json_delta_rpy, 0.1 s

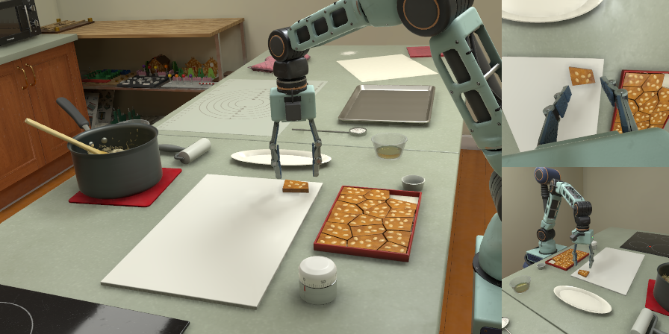R 484 -160 67, -1 1 -100, -95 -30 1, 70. Base. Camera 130 945 574, 36 -85 -39, -93 -36 -8

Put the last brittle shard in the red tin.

{"arm": {"position": {"x": 1.3, "y": -0.3, "z": -1.4}}}
